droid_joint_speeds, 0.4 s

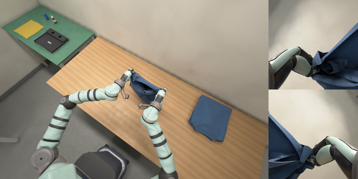R joints 100 47 -59 82 37 -71 89, 743 -112 399, 77 -1 -64, 64 0 77, 0, tips 12 30 104, 18 39 104, 3 41 106. L joints 99 45 -57 81 36 -70 87, 747 105 398, 77 -1 -64, -64 0 -77, 1, tips 13 -29 104, 18 -43 106, 3 -43 107. Torso joints 189. Base. Camera 392 -128 1048, 36 23 -90, 55 -84 1

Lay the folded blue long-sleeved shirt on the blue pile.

[0.00, 0.00, 0.00, 0.00, 0.00, 0.00, 0.00, 1.00, 0.000, 0.000, 0.000, 0.000, 0.000, 0.000, 0.000, 0.000, 0.000, 0.00, 0.00, 0.00, 0.01, 0.00, 0.00, 0.00, 1.00, 0.000, 0.000, 0.000, 0.000, 0.000, 0.000, 0.000, 0.000, 0.000, 0.000, 0.095, -0.289, 0.000]
